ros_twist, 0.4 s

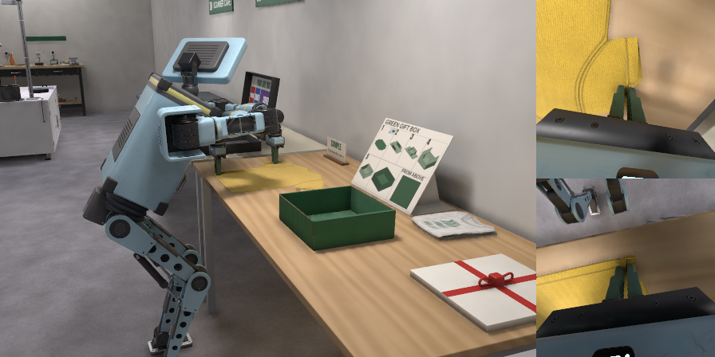R 263 118 814, 0 0 -100, -4 100 0, 8. L 563 222 814, 1 0 -100, -7 100 0, 7. Base. Camera -217 -2031 1404, 30 91 -27, 95 -32 -1

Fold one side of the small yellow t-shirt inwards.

right_twist: {linear: {x: 0.002, y: -0.009, z: 0.001}, angular: {x: -0.01, y: 0.01, z: 0.00}}
right_gripper: {position: 0.002}
left_twist: {linear: {x: -0.001, y: -0.009, z: 0.000}, angular: {x: 0.00, y: 0.00, z: 0.00}}
left_gripper: {position: 0.002}
cmd_vel: {linear: {x: 0.000, y: 0.000}, angular: {z: 0.000}}
